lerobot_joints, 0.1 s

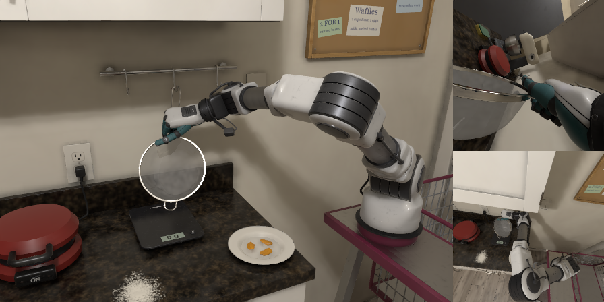R joints -29 56 -96 120 -52 -60 49, 814 -437 230, 32 -60 -73, 94 11 33, 0, tips 65 95 79, 22 43 60, 5 45 56, -12 42 48. Camera 1055 557 562, -37 -86 -34, -92 40 1
{"j1.pos": -29.1, "j2.pos": 55.8, "j3.pos": -95.6, "j4.pos": 119.5, "j5.pos": -52.3, "j6.pos": -59.9, "j7.pos": 49.0, "grip.pos": 0, "thumb_x.pos": 64.7, "thumb_y.pos": 95.4, "thumb_z.pos": 79.1, "index_x.pos": 22.5, "index_y.pos": 43.4, "index_z.pos": 60.2, "middle_x.pos": 4.9, "middle_y.pos": 44.9, "middle_z.pos": 55.6, "ring_x.pos": -12.4, "ring_y.pos": 42.2, "ring_z.pos": 47.9}

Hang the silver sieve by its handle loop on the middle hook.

{"j1.pos": -26.9, "j2.pos": 59.2, "j3.pos": -96.6, "j4.pos": 119.7, "j5.pos": -50.2, "j6.pos": -62.4, "j7.pos": 41.2, "grip.pos": 0, "thumb_x.pos": 64.6, "thumb_y.pos": 95.9, "thumb_z.pos": 79.3, "index_x.pos": 23.2, "index_y.pos": 44.6, "index_z.pos": 57.5, "middle_x.pos": 5.2, "middle_y.pos": 47.5, "middle_z.pos": 53.4, "ring_x.pos": -12.5, "ring_y.pos": 44.3, "ring_z.pos": 46.3}
